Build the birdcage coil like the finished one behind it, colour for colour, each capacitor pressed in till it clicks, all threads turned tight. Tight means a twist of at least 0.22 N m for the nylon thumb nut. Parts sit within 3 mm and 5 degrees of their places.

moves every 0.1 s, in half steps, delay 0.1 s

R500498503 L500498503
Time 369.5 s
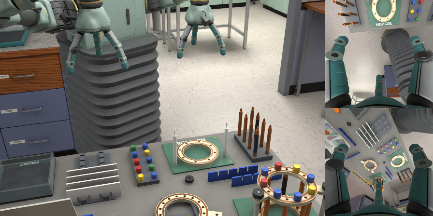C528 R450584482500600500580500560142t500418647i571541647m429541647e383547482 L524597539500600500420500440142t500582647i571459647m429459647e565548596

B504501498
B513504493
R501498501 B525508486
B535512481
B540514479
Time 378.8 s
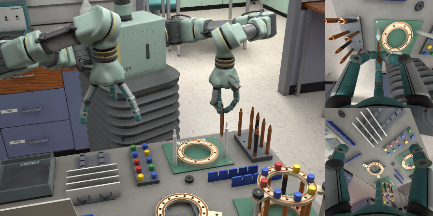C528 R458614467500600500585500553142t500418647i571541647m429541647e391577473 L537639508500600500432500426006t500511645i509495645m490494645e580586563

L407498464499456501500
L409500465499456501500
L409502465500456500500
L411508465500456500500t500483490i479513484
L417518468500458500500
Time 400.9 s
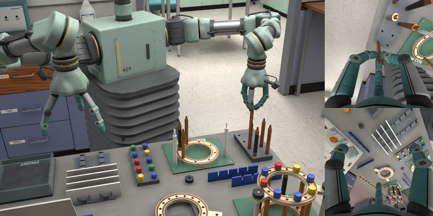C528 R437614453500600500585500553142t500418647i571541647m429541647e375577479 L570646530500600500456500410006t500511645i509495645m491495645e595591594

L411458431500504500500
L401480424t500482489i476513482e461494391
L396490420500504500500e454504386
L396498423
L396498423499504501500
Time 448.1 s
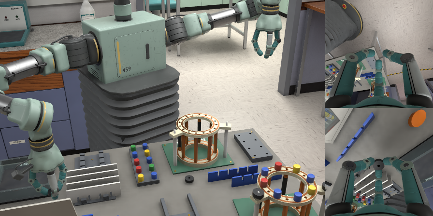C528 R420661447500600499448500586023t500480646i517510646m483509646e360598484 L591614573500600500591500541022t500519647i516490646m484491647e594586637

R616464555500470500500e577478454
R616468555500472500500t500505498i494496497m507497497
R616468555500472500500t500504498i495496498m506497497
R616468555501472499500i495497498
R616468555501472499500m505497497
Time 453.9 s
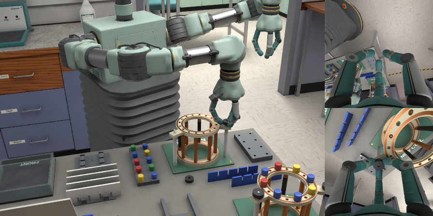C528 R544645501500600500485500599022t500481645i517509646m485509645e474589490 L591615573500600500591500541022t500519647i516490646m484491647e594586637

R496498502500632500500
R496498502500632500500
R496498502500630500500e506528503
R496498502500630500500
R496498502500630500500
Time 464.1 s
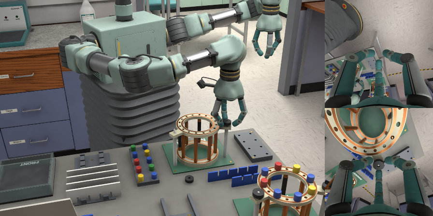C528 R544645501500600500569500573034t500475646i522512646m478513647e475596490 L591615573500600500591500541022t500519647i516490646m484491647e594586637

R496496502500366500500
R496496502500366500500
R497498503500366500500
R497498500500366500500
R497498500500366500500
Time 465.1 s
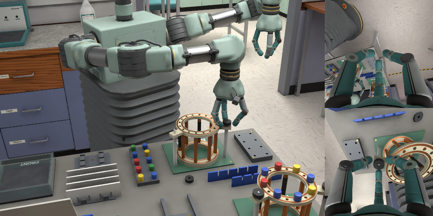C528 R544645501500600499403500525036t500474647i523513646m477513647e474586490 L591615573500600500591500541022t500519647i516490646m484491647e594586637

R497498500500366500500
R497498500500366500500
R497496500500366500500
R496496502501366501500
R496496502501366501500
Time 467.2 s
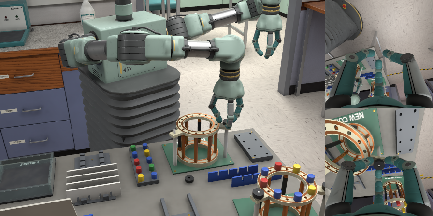C528 R544645501500600500587500451028t500479647i520511646m481511647e474578493 L591615573500600500591500541022t500519647i516490646m484491647e594586637

R497498503500514500500t500502499i498499499m504498498
R497498503500550500500t500506497i493496496m509495495
R497498503500592500500
R497496503500622500500t500507497i493496497m509494495e506516500
R497496503499632499500t500509496i489495495m512491494
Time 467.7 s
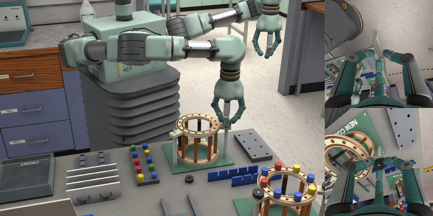C528 R544645501499600500556500417024t500480646i518509645m483511646e474579493 L591615573500600500591500541022t500519647i516490646m484491647e594586637

R496496502499634499500t500511495i486494494m515489492
R496496502499636499500t500513494i484492492m517487490
R497496500500636497500t500511495i486494493m514489491
R499496501500636497500t500510496i487495494m512490493
R499496501501634499500t500509496
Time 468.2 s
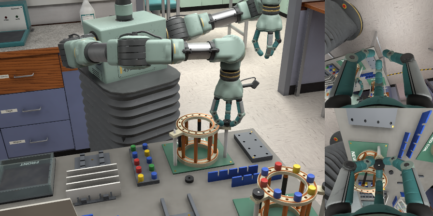C528 R544645501500600500457500410023t500481646i517509645m484511646e474581492 L591615574500600500591500541022t500519647i516490646m484491647e594586637

R497496500500634500500t500510496i486495494m513489493e506520500
R496496502500634500500t500511495i484494493m514488492
R496496502500634500500t500509496i487496494m511489493
R496496502500634500500
R496496502500636500500i488496495m510490494
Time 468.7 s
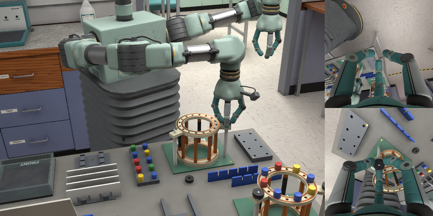C528 R544645501500600500400500491023t500481646i517510645m484510646e474585491 L591615573500600500591500541022t500519647i516490646m484491647e594586637

R497496503499636499500t500510496i487495494m512489493
R497496503499636499500t500508496i489496495m510490494
R497496503500634500500e507524501
R496496502500634500500t500510495i487496494m511490493
R497498500500634500500t500512495i485495493m513489492
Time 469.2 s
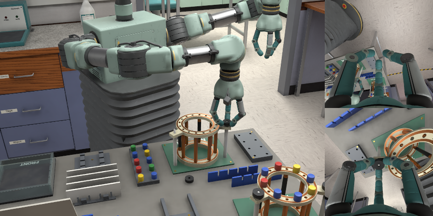C528 R544645501500600500441500581023t500480646i517509645m484509646e474589490 L591615573500600500591500541022t500519647i516490646m484491647e594586637

R496496502500634500500t500515494i482493491m516487490
R497496503500636500500t500510496i488496495m511490494
R497496503500636500500
R497496503500634500500i489497495m510491494
R496496502500634500500i487496494m512490493e506530503
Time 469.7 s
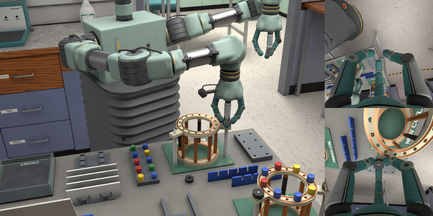C528 R544645501500600500540500592023t500480646i517509645m483509646e475593490 L591615573500600500591500541022t500519647i516490646m484491647e594586637

R497498503499634499500t500509496i490497496m510491494
R497498503499634499500
R497496503500634500500t500508496m509492494
R496496502500634500500t500510495i489496495m511491493
R496498502500636500500t500509496i490497496m511491494
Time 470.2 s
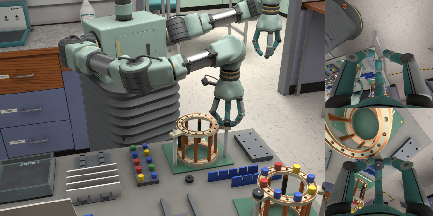C528 R544645501500600500599500513023t500481646i516510645m483509646e475599490 L591615573500600500591500541022t500519647i516490646m484491647e594586637

R496496502500628500500t500510496i489496495m512490493e510532507
R496496502501588499500
R496496502500544500500i488495494m513490492
Rt500512494i487494493m515489491
Rt500509496i490495495m512491493
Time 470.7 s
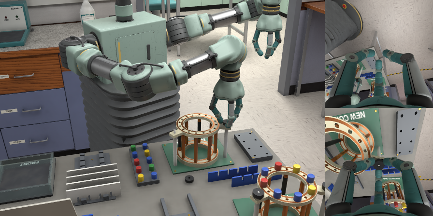C528 R544645501499600500589500454023t500481646i516510645m483509646e476603491 L591615573500600500591500541022t500519647i516490646m484491647e594586637

hold
Rt500507497i492496496m509493495
R497496500501498499500t500502499i497499499m503497499
R497496500501488499500t500499500i501500500m499500500
R497496500500450500500t500498500i502501500m498501500
R496498502499406499500t500497500i502502500m498501500
R497498500499376499500t500497500i503502500m498501500
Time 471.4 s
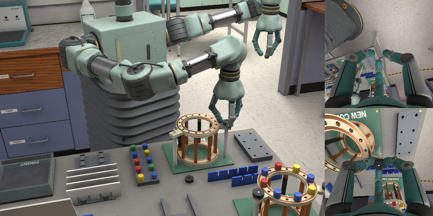C528 R544645501500600500595500470027t500479646i518511646m480510647e476601490 L591615574500600500591500541022t500519647i516490646m484491647e594586637

R497498500500368500500i502501500m498502500
R497496500500366500500t500498500i502501500m498502500
R496496502500366500500t500498500i502501501
R496498502500366500500m499501500e503480503
R497498503500366500500i502500501
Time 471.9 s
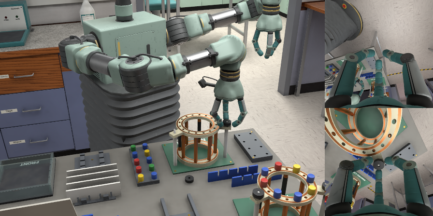C528 R544645501500600500576500565034t500475646i521513646m478513647e475595490 L591615573500600500591500541022t500519647i516490646m484491647e594586637

R499498501500366500500t500499500i501500500
R497496500500366500500
R497496500500366500500
R497496500500364500500
R496496502500364500500e502486504
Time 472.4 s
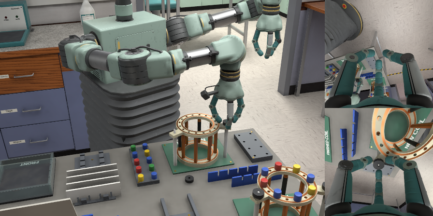C528 R544645501500600500483500598036t500474646i522513646m478513647e474590490 L591615573500600500591500541022t500519647i516490646m484491647e594586637

R496498502500366500500
R496498502500366500500
R497498500500366500500
R496496502500364500500
R496496502500366500500
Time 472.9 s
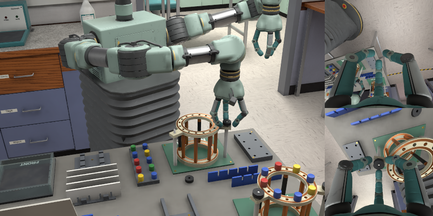C528 R544645501500600500406500535036t500474646i522513646m478513647e474586491 L591615573500600500591500541022t500519647i516490646m484491647e594586637

R496496502500366500500
R497498500500366500500
R497498500500364500500e503494506
R497498500500364500500
R496498502500366500500
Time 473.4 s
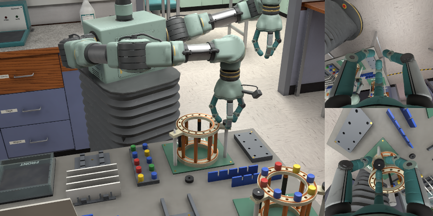C528 R544645501500600499422500437036t500474646i522513646m478513647e474583491 L591615574500600500591500541022t500519647i516490646m484491647e594586637

R497496500500366500500
R497496500500366500500
R497496500500366500500
R497498503501364501500
R496498502500364500500
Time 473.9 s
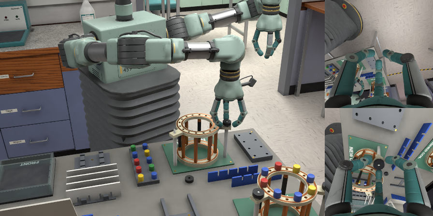C528 R544645501500600500514500401036t500474646i522513646m478513647e474580492 L591615574500600500591500541022t500519647i516490646m484491647e594586637

R496498502500364500500
R496496502500374500500
R497498500500412500500
R497498500500456500500
hold
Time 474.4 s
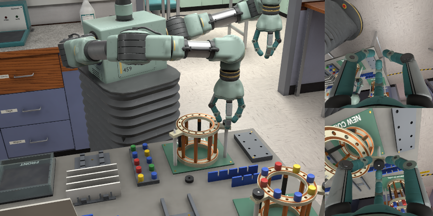C528 R544645501500600500586500449036t500474646i522513646m478513647e474578493 L591615573500600500591500541022t500519647i516490646m484491647e594586637

hold
hold
R496496502500502500500t500504500i496498500m504497500e504508501
R497496503500504500500e504510501
R497496503500506500500t500504500i496498500m505497500
R497498500500514500500t500504500i496498500m504498500
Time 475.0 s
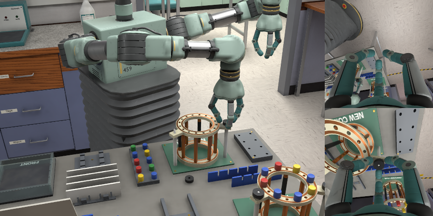C528 R544645501500600500587500450029t500477646i519511646m480511647e474579493 L591615573500600500591500541022t500519647i516490646m484491647e594586637

R496498502500550500500t500499500i499499500m502499499
R496498502500592500500t500504498i493496497m508496496
R496498502500622500500t500509496i487493493m514492492
R496498502500632500500
R496496502499634499500t500510495i485493492m515489491
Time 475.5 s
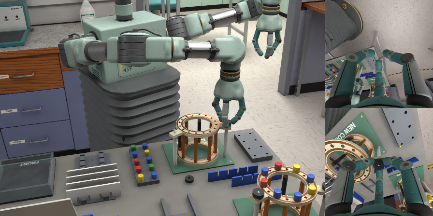C528 R544645501499600500547500412023t500480645i517509645m484511646e474580492 L591615573500600500591500541022t500519647i516490646m484491647e594586637

R496496502499636499500
R497496503499636499500t500511495i484492491m516488491e504518498
R497496503500636500500i483492491m517488490
R497496503501634499500t500513494i480490489m519487488
R497496503501634499500t500515493i478489487m521485486
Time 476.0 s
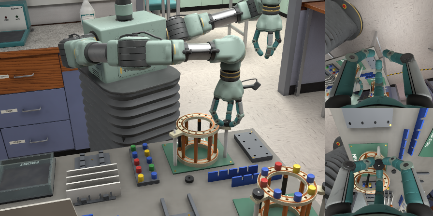C528 R544645501499600500447500415022t500481645i516508645m485511646e474583492 L591615573500600500591500541022t500519647i516490646m484491647e594586637

R497496503499634499500t500516492i477489486m522484485
R497496503500634500500
R497496503500634500500m521485486
R497496503500636500500i478489486e507522501
R497496503500636500500
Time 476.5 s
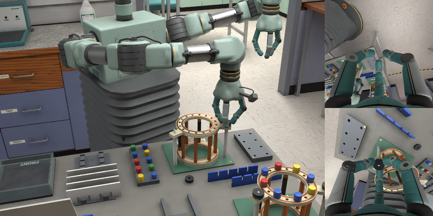C528 R544645501500600500400500501021t500481645i516508645m485511645e474585491 L591615573500600500591500541022t500519647i516490646m484491647e594586637

R497496503499634499500
R497496503499634499500
R497496503500634500500t500515493i477491487m520485487
R497496503500636500500
R497496503500634500500e509526503
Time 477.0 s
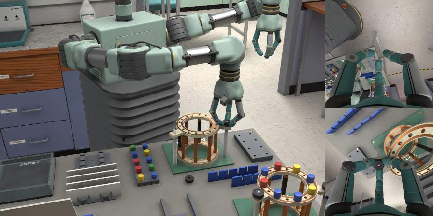C528 R544645501500600500450500587021t500481645i517508645m485510645e474589490 L591615573500600500591500541022t500519647i516490646m484491647e594586637

R499496501500634500500
R499496501500634500500i479491487m520486487
R499496501500636500500
R497496500499636499500i479492488m519487488
R496496502499634499500
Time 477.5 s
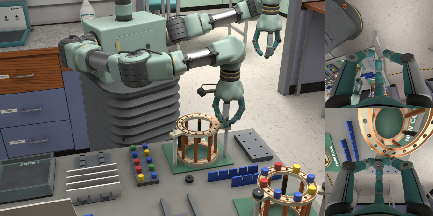C528 R544645501500600500549500587021t500481645i516508645m485510645e475594490 L591615573500600500591500541022t500519647i516490646m484491647e594586637

R496496502499634499500
R496496502500634500500t500515493i480492489e510534507
R496496502500634500500
R496496502501634499500
R496496502500628500500
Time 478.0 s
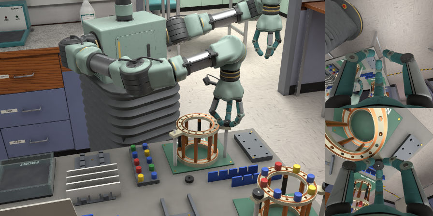C528 R544645501500600500600500502021t500481645i516509645m484510646e476601490 L591615573500600500591500541022t500519647i516490646m484491647e594586637

R496496502500590500500
hold
Rt500513493i481491489m519488488
hold
hold
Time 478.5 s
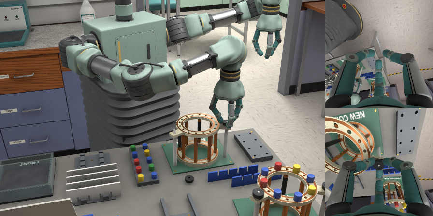C528 R544645501499600500589500454021t500481645i516509645m484511646e476603491 L591615573500600500591500541022t500519647i516490646m484491647e594586637

R496496502501498499500t500507497i490495495m510493495
R496496502500488500500t500500501i499500500m500499500
R496496502500450500500t500498500i501501500m499500500
R496496502500408500500t500497500i502501500m498501500
R497498500500380500500t500496499i503501499m498502499
R497498500500370500500t500497500e497482500
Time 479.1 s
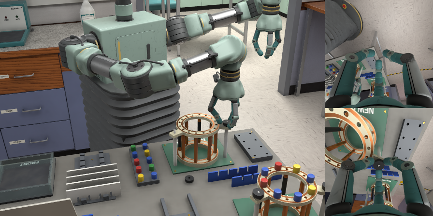C528 R544645501500600500600500498028t500478645i518511646m481512646e476600490 L591615574500600500591500541022t500519647i516490646m484491647e594586637

R497498500500370500500t500499500i503501500m498502500
R497496500500368500500t500499501i503501501m497501501
R499496501500368500500t500498501i503501501
R496498502500368500500i502501501
R496498502500370500500t500498501i502501501m499500500
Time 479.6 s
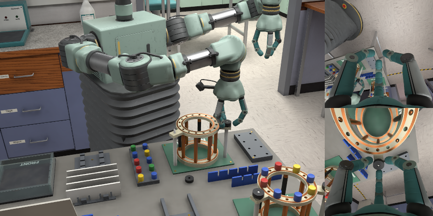C528 R544645501500600500555501584035t500475646i522512646m478513647e475595490 L591615573500600500591500541022t500519647i516490646m484491647e594586637

R497498500500368500500
R497496500500368500500
R497496500500368500500e506486506
R496496502500370500500
R496498502501368501500
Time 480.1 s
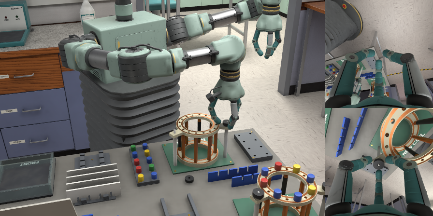C528 R544645501500600499458500591037t500473647i523513647m477513647e474590490 L591615574500600500591500541022t500519647i516490646m484491647e594586637

R497498500500368500500
R497496500500368500500
R496496502500368500500
R496496502500368500500
R497498500500368500500
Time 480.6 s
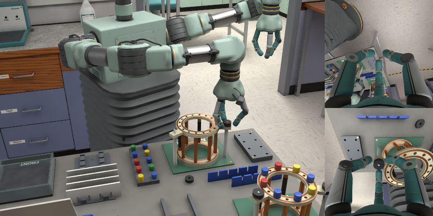C528 R544645501500600499401500512037t500473647i523513647m477513647e474585491 L591615573500600500591500541022t500519647i516490646m484491647e594586637

R497498500500370500500
R497498500500370500500e506496506
R497496503501368501500
R496498502501368501500
R497498500500368500500
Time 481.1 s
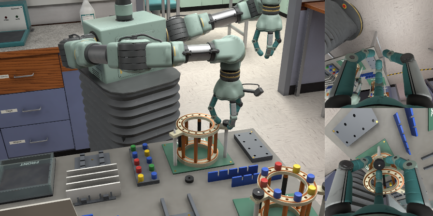C528 R544645501499600500437499422037t500473647i523513647m477513647e474583492 L591615573500600500591500541022t500519647i516490646m484491647e594586637

R496498502501368499500
R496496502501368499500
R497496500500368500500
R497496500500368500500
R497498500500368500500
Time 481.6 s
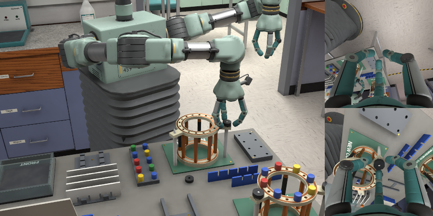C528 R544645501500600500533500406037t500473647i523513647m477513647e474580492 L591615573500600500591500541022t500519647i516490646m484491647e594586637

R496498502500376500500
R496498502500414500500
R496498502500456500500
hold
hold
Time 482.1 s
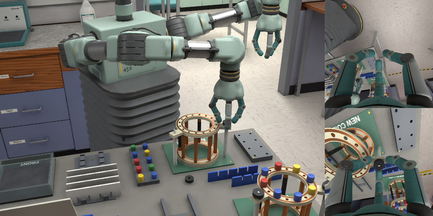C528 R544645501500600500580500440037t500473647i523513647m477513647e474579493 L591615573500600500591500541022t500519647i516490646m484491647e594586637

hold
R499496501500504500500t500505500i496498500m503498500
R499496501500506500500m504497500
R496496502500506500500t500506500i495497500m504497500
R496498502500512500500t500505500i495497500m504497500
R496498502500548500500t500502500i498499500m502499500e504516498
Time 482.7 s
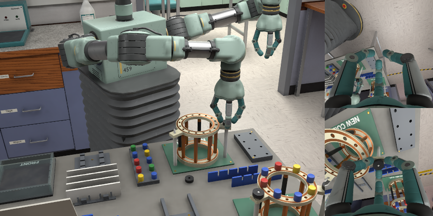C528 R544645501500600500578500438027t500479647i519511647m481511647e474578493 L591615574500600500591500541022t500519647i516490646m484491647e594586637

R497498500500586500500t500507497i491495496m509495496
R497498500500616500500t500513494i485492491m516490491
R497498500499624499500t500510495i487494493m513491493
R496496502499626499500t500510495i487495493m512490493
R496496502499626499500
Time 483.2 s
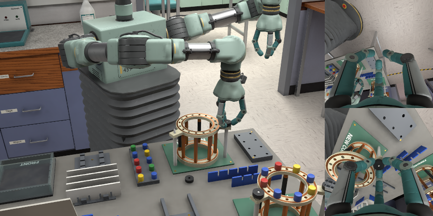C528 R544645501500600500518500402022t500481646i516508646m483511646e474581492 L591615573500600500591500541022t500519647i516490646m484491647e594586637

R496496502500626500500
R496496502500626500500t500511495i486494493m513489492
R496496502500626500500i485494492m514489491
R496496502499626499500t500512494i484493491m514488491
R496496502499628499500i483493491e504520498
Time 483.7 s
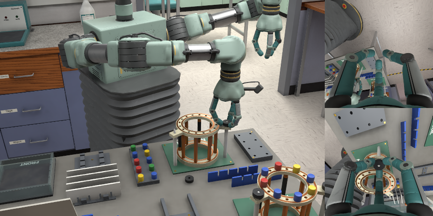C528 R544645501499600500430500429022t500482646i517509646m484511646e474583491 L591615573500600500591500541022t500519647i516490646m484491647e594586637

R497496503499628499500t500513494m515487491
R497496503500626500500t500513493i482493490m516487490
R497496503500626500500t500515492i480491488m518486488
R496496504500626500500t500516492i479491488m519485488
R496496504500626500500i478490487m519485487
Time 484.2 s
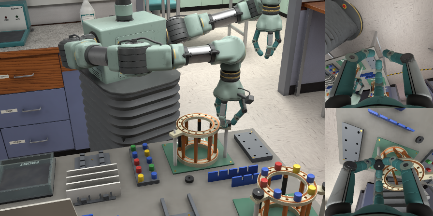C528 R544645501499600500402500519021t500482646i516509645m484510646e474586491 L591615573500600500591500541022t500519647i516490646m484491647e594586637

R496496504499626499500t500516492m520485487
R497496503499626499500e506524500
R497496503499626499500
R497496503501626499500
R497496503501626499500
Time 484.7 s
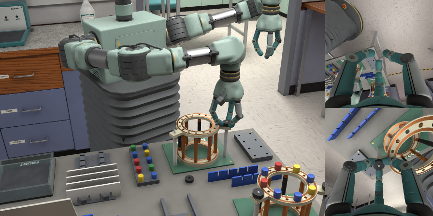C528 R544646501500600499460500592021t500482646i516508645m484510645e474590490 L591615573500600500591500541022t500519647i516490646m484491647e594586637

R497496503500626500500i478492487m518485487
R497496503500618500500
R497496503500608500500
R497494503500600500500
R497494503500592500500t500518491i477493487m518483487
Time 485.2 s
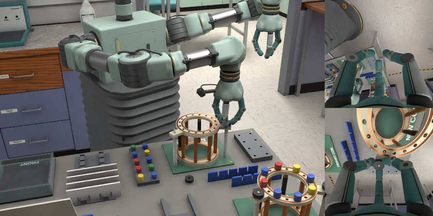C528 R544646501500600500547500588021t500481646i517507645m485511645e475594490 L591615573500600500591500541022t500519647i516490646m484491647e594586637

R497494503500564500500
Ri475494487m517481487
R497496503500510500500
Ri475496487m516480487
hold
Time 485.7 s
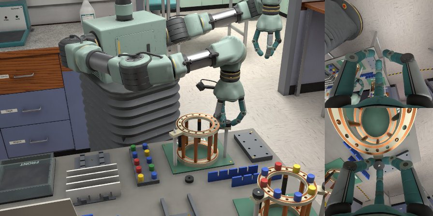C528 R544646501499600500575501567021t500481646i518506645m486511645e475595490 L591615573500600500591500541022t500519647i516490646m484491647e594586637

R497494503500504497500
R497494503500520497500t501517491i475497487m515480487
R497496503500538500500e506516506
R497496503500550500500i474497487m514479487
R497496503500552500500
